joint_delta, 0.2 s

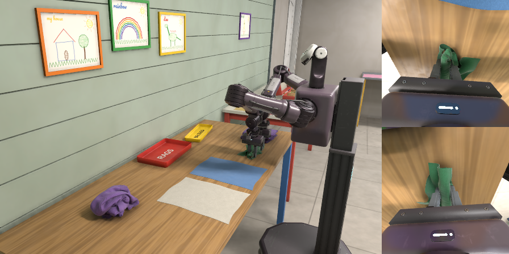R joints 113 28 -121 128 -55 3 95, 341 -59 797, 1 14 -99, -100 0 -1, 23. L joints 110 30 -118 128 -58 2 95, 339 60 797, 1 -14 -99, 100 0 1, 21. Torso joints 612. Base. Camera -196 1641 1486, 49 -82 -31, -86 -51 0

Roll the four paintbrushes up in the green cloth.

R498500499499501500501497 L499499499499500500499497 B500500500
